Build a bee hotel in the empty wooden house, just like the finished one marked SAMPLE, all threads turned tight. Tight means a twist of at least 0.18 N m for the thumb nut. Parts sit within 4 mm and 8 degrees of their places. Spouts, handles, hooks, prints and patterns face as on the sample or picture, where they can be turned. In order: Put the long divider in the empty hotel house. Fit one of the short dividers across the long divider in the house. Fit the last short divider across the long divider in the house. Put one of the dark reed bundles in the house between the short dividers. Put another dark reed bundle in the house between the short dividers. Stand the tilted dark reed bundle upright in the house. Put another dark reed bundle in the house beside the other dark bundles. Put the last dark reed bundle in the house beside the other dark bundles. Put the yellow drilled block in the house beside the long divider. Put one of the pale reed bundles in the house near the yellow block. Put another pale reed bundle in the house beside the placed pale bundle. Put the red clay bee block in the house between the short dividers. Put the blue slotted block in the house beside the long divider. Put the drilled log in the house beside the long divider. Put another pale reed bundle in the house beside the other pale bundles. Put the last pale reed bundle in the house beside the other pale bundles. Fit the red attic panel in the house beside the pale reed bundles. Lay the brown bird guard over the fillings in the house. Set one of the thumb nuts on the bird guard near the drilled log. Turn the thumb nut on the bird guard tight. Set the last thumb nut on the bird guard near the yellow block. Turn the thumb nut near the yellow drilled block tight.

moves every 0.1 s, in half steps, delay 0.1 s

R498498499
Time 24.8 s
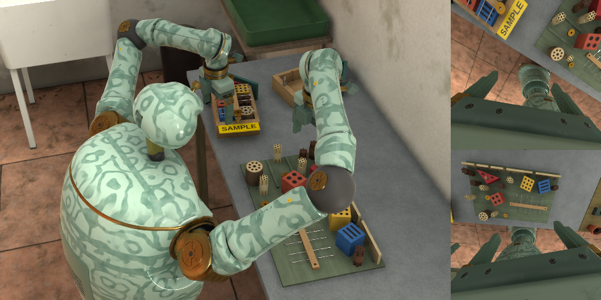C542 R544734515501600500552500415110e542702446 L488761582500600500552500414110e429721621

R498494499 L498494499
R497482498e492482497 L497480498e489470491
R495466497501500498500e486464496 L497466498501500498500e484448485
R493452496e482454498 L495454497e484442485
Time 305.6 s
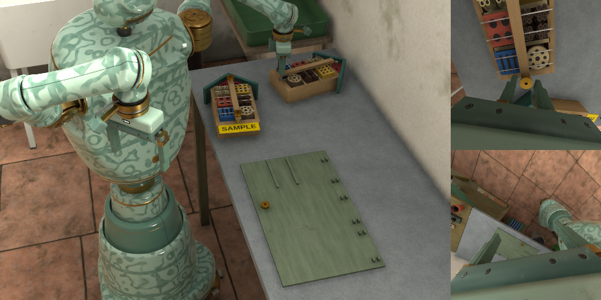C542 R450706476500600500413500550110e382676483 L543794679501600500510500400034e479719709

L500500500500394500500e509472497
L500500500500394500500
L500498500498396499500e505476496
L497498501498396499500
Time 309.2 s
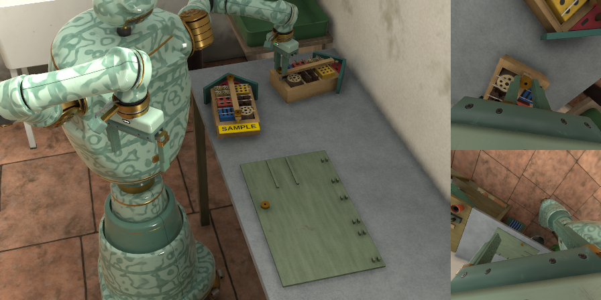C542 R450706476500600500413500550110e382676483 L542794679500600500442500582024e475740707

L501500498500536500500
L501500498500534500500
L500500500500540500500
L500500500500566500500e500524493
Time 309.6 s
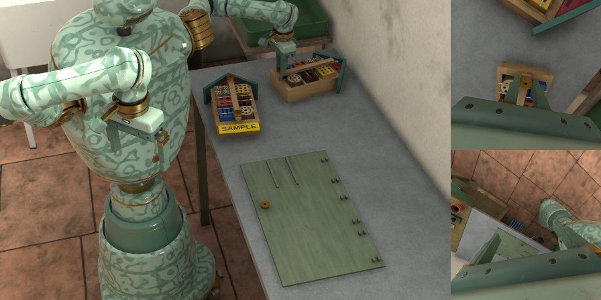C542 R449706476500600500413500550110e382676483 L542794679500600500467500595024e475743707

L500500500500592500500
L501500498500602500500e501536488
L501500498500606500500
L501500498500606500500e502536487
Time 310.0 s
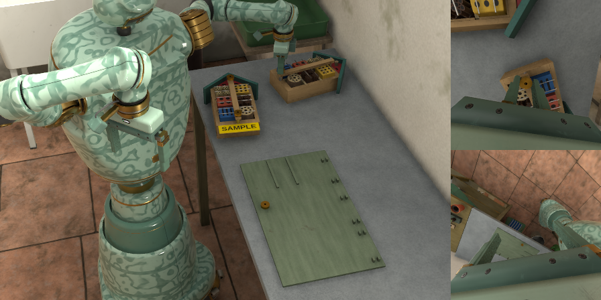C542 R450706476500600500413500550110e382676483 L542794679500600500529500596024e475749705

L500502500500598500500
L500502500500562500500
hold
hold
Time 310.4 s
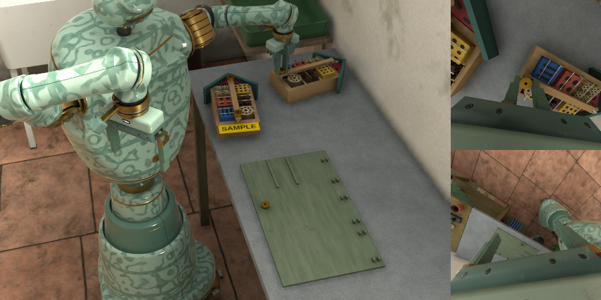C542 R449706476500600500413500550110e382676483 L543794679500600500582500557024e475755703

L501500498500500500500
L500500500
hold
hold
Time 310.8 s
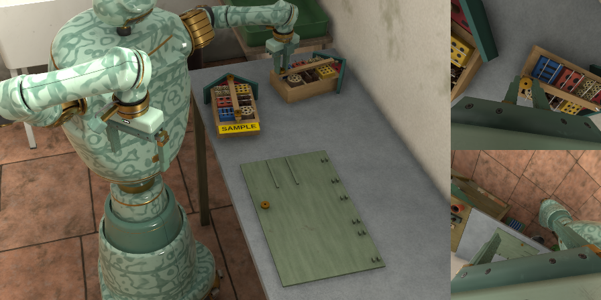C542 R450706476500600500413500550110e382676483 L543794679500600500583500555024e475755703

hold
L500500500500454500510
L500500500500408500500e497472512
L500500500500394500500
L500500500500394500500e497468512
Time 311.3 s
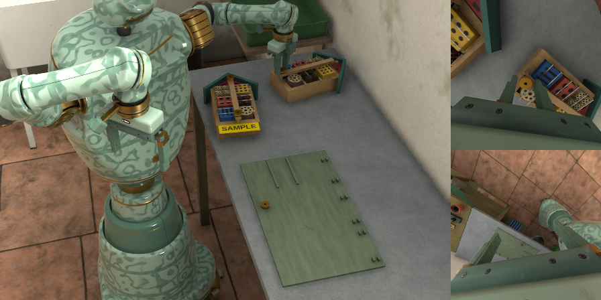C542 R450706476500600500413500550110e382676483 L543794679500600500560500580034e475751704

L499500502501394498500e499472509
L500500500501394498500
L498498499500394500500e498466511
L497498501498394499500e501472506
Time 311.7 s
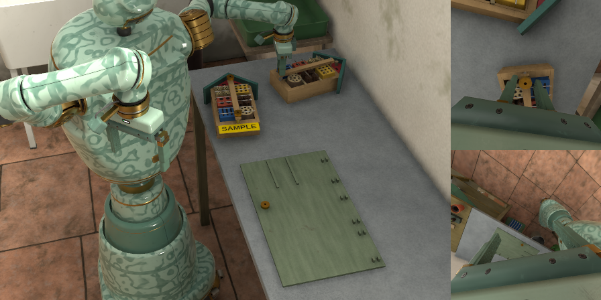C542 R450706476500600500413500550110e382676483 L543794679501600500483500599034e475744707

L499498502498394499500e501472506
L500498500500394500500e504468505
L500500500500394500500
L500500500500394500500e504468505
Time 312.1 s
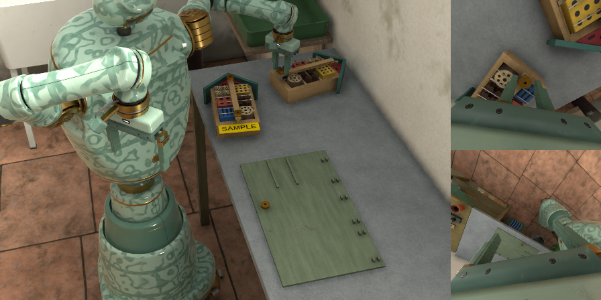C542 R450706476500600500413500550110e382676483 L543794679501600500417501555034e475737708

L500500500500394500500e505472503
L500500500500394500500e505470503
L499498502500394500500e503472502
L499498502500394500500
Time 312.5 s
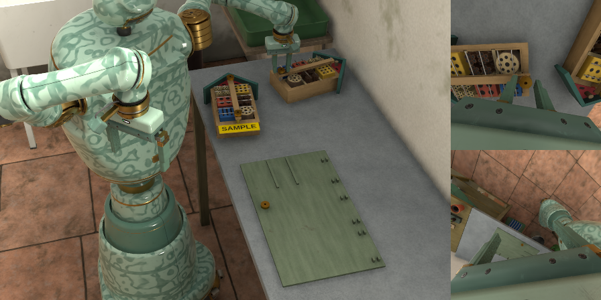C542 R450706476500600500413500550110e382676483 L543794679501600500403501478034e477730709

L500498500498394499500e504472501
L500500500498394499500e502476501
L500500500500392500500e507474500
L500498500500394500500
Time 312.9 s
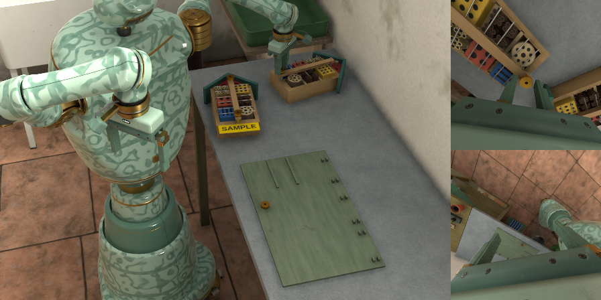C542 R450706476500600500413500550110e382676483 L543794679501600500449500414034e478723709

L500498500500394500500e506472499
L498500499500394500500
L500500500498394499500e507474497
L499498502498394499500e504478498
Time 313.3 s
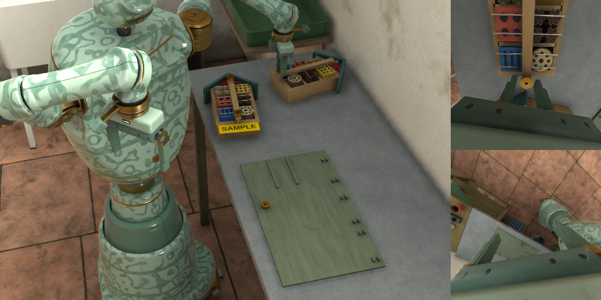C542 R450706476500600500413500550110e382676483 L543794679500600500528500404034e480717709

L499498502500394500500e507476497
L500500500500394500500
L500500500500394500500e508474496
L500498500500408500482
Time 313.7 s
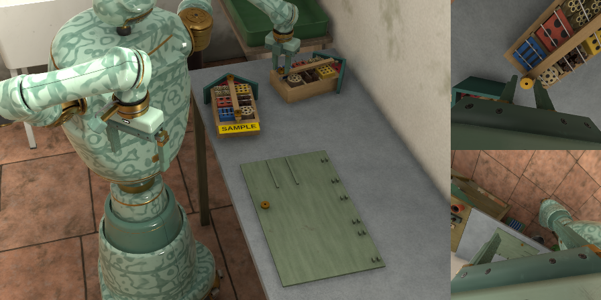C542 R450706476500600500413500550110e382676483 L543794679500600500589500454034e482711708

L500498500500484500500
L498500499500564500500e489520505
L498500499500600500500
L498500499500608500500e486530507
